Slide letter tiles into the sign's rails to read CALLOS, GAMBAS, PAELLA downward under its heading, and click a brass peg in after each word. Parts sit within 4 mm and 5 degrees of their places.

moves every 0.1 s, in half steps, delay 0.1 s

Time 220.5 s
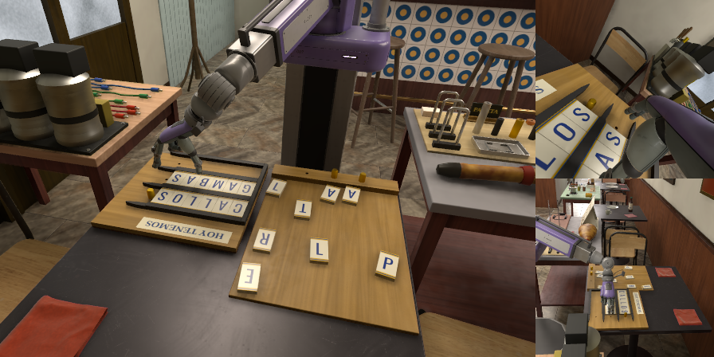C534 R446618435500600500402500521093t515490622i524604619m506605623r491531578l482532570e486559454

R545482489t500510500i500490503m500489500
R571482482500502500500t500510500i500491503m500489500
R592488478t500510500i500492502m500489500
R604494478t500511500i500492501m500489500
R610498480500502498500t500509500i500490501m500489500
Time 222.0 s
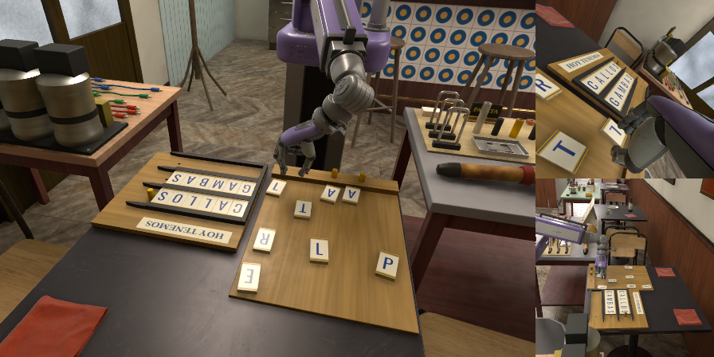C534 R521614429499600500403499525027t515525622i524567623m506567623r491531578l482532570e546556449

R609500524501502496500t500502500i500499500m500499500r500500499
R611498527501502496500t500501500
R611498529i500501500m500501500
R607500528500502498500i500501500m500501500
R600500529500502498500
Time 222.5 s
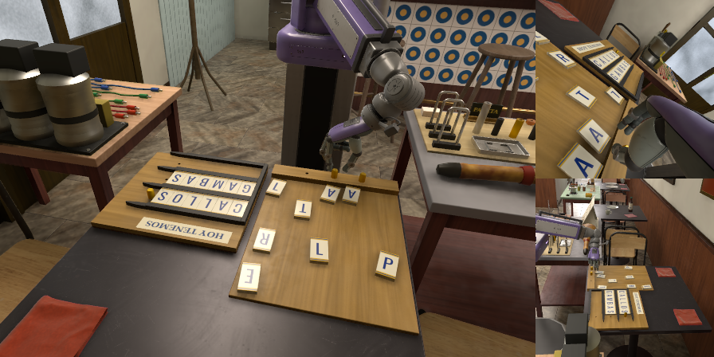C534 R550614435499600499404499526024t515528622i524566623m506566623r491531578l482532570e568555454

R583500525
R558498518
R534502511
R513510505
R502514500
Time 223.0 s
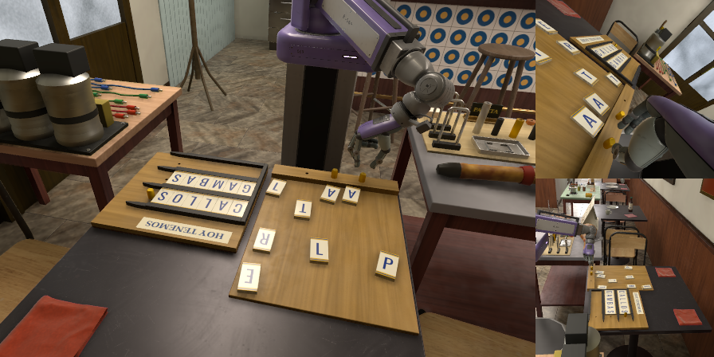C534 R566614440500600499404500527024t515528622i524567623m506567623r491531578l482532570e583556457

R498512500
hold
R500502502
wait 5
R496498499
hold
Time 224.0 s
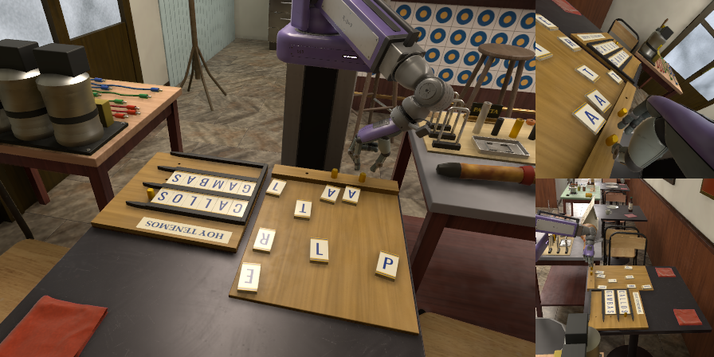C534 R566616440500600500404500527024t515528622i524567623m506567623r491531578l482532570e584558457

hold
hold
R500510500500502500500
R500520498
R500524498
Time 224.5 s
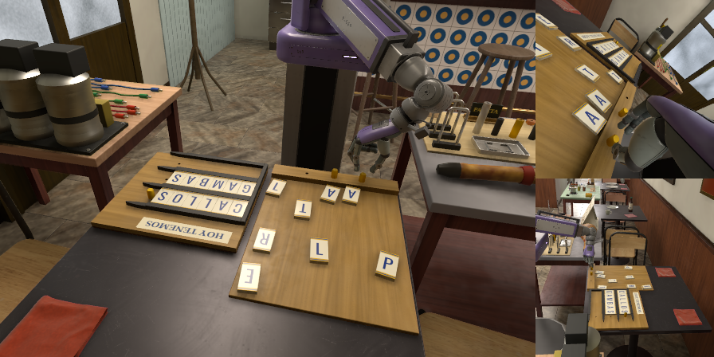C534 R566618439500600500404500528024t515528622i524567623m506567623r491531578l482532570e584558457

R498520500
R498516500
R498510500
hold
R500500502
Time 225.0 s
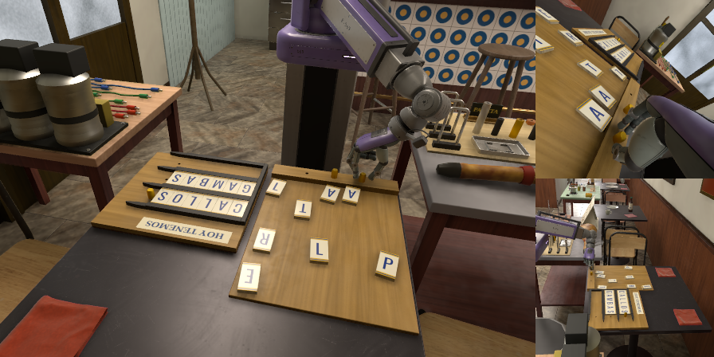C534 R566622439500600500404500528024t515528622i524567623m506567623r491531578l482532570e584563456

Rt500502500i500499500m500498500
Rt500505500i500495500m500495500
hold
Rt499505500i500495500m500495500
Rt499505500i500495499m500495500
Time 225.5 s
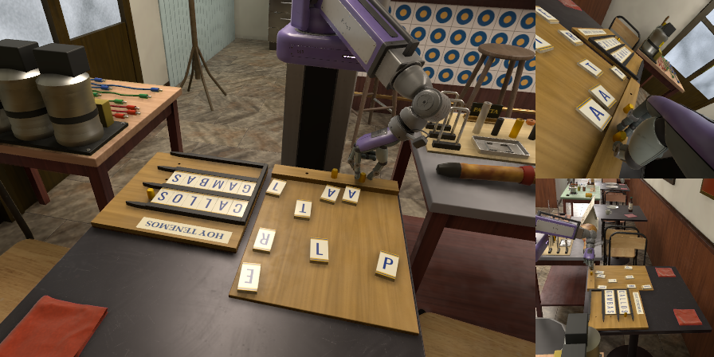C534 R566622439500600500404500528016t516532622i524563623m506563623r491531578l482532570e584563456

Rt500501500i500499500m500499500
Rt501506498i499497500m500497499r500500499
Rt502512495i499495499m500495497r500499496l501500497
Rt502516493i498492498m499492496l501499496
R498494502t501514494r500499496l502499496
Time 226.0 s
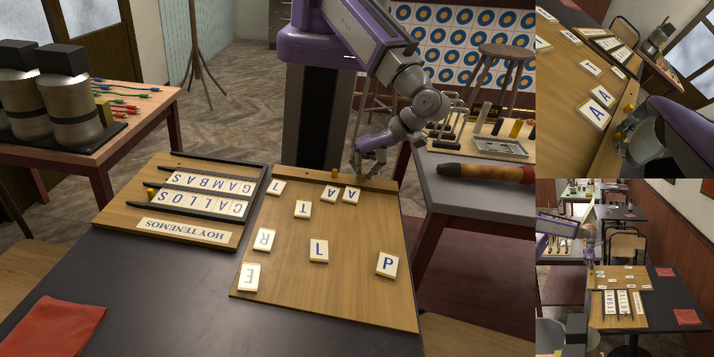C534 R566622439500600500404500528009t515536621i524560622m506560622r492531576l482532568e584563456

R498488502t501514495i498491498m499492497r500499496l502499496
R498488500r500499496l501500496
Rr500499496l501499496
Rt502515494i499492498r500499496l501499496
Rm500494498r500499496l501500497
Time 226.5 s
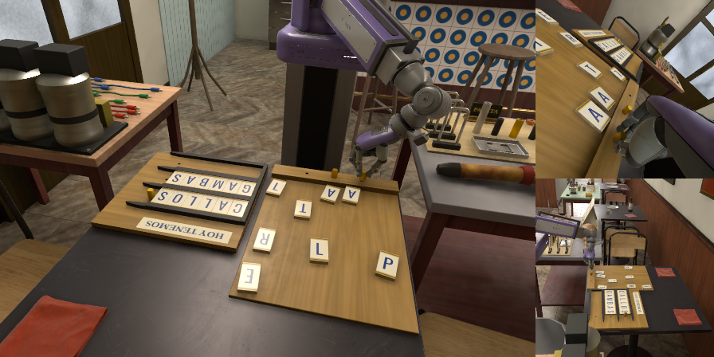C534 R566621439500600500404500528008t515536622i523559622m505558622r492529571l484530562e584561456

hold
R498492502r500499496l500501498
R498484502
R496478499r500500496l500501498
R491476496
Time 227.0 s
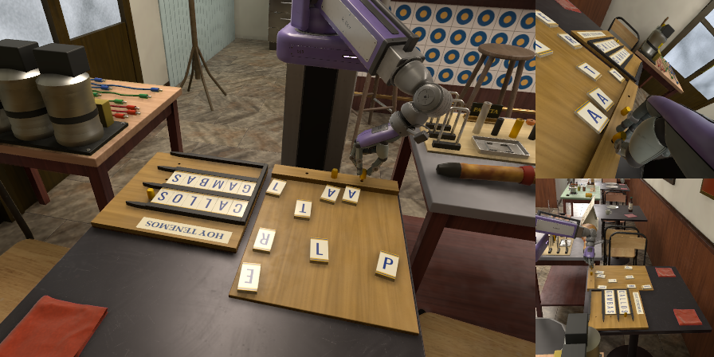C534 R566619439500600500404500528008t515536621i524559622m505558622r492528567l484531558e584560456

R471474484500494500500
R445476470500488500500r500500497
R419480455500482500500
R405486446500478500500
R395492442500476500500
